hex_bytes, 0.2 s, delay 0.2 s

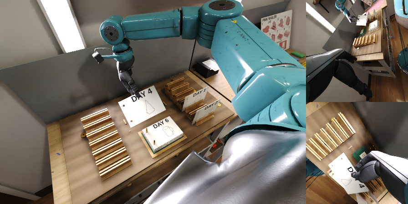R -59 366 373, 52 66 -55, -34 74 57, 0, tips 17 43 123, 21 56 126, 4 53 124. L -449 338 -77, 0 100 0, -31 0 -95, 96, tips 15 12 123, 21 -106 124, 4 -106 125. Base. Head -42 48. Camera 1393, 0 74 67, 100 0 0

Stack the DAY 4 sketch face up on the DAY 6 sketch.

7578FB9AAA5E848777FFF800800800800800800800800800800800800800800800000800800800800800800800800800800800800800800
